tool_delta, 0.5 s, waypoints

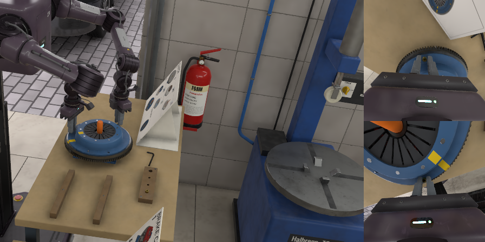R -316 1035 1557, 0 100 1, -35 1 -94, 11. L -130 1028 1657, 0 100 0, 63 0 -78, 17. Base. Camera 1119, 8 51 86, 99 -15 0

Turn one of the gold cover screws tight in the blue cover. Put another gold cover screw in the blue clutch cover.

R499501501500500624489 L496500501501501412500 B500500500
